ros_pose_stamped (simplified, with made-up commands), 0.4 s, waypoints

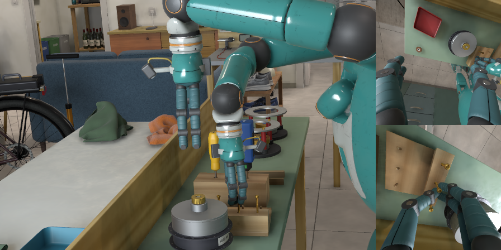R 409 158 90, -3 14 -99, -27 95 15, 0, tips 0 -5 146, 12 8 147, -12 4 147. L 477 402 330, -1 0 -100, 0 -100 0, 126, tips 0 75 145, 12 -74 147, -12 -74 147. Base. Camera 385 1495 637, 9 -96 -26, -100 -7 -7
right_pose: {position: {x: 0.4092, y: 0.1579, z: 0.0898}, orientation: {x: 0.135, y: -0.988, z: -0.074, w: 0.007}}
right_gripper: {position: 0.0000}
right_thumb: {thumb_x: 0.0000, thumb_y: -0.0048, thumb_z: 0.1457}
right_index: {index_x: 0.0115, index_y: 0.0079, index_z: 0.1469}
right_middle: {middle_x: -0.0115, middle_y: 0.0044, middle_z: 0.1469}
left_pose: {position: {x: 0.4773, y: 0.4017, z: 0.3302}, orientation: {x: -1.000, y: -0.001, z: 0.003, w: 0.001}}
left_gripper: {position: 0.1261}
left_thumb: {thumb_x: 0.0000, thumb_y: 0.0751, thumb_z: 0.1454}
left_index: {index_x: 0.0115, index_y: -0.0740, index_z: 0.1466}
left_middle: {middle_x: -0.0115, middle_y: -0.0740, middle_z: 0.1466}
base: {forward: 0.0000, left: 0.0000, turn_left: 0.000}

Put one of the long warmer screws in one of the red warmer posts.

right_pose: {position: {x: 0.4023, y: 0.1231, z: 0.2228}, orientation: {x: 0.135, y: -0.988, z: -0.074, w: 0.007}}
right_thumb: {thumb_x: 0.0000, thumb_y: -0.0005, thumb_z: 0.1440}
right_index: {index_x: 0.0115, index_y: 0.0052, index_z: 0.1462}
right_middle: {middle_x: -0.0115, middle_y: 0.0019, middle_z: 0.1460}
left_pose: {position: {x: 0.4772, y: 0.4019, z: 0.3305}, orientation: {x: -1.000, y: -0.001, z: 0.003, w: 0.001}}
